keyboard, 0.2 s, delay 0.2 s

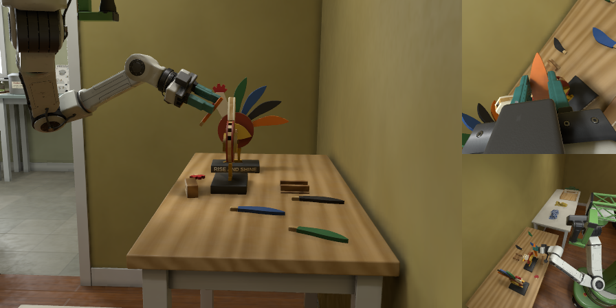R -50 127 1381, 89 42 -17, -40 57 -71, 30. Base. Camera 1175, 0 19 98, 100 0 0

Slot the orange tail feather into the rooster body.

> a7 f15 s6 i6 e3 l5 x30
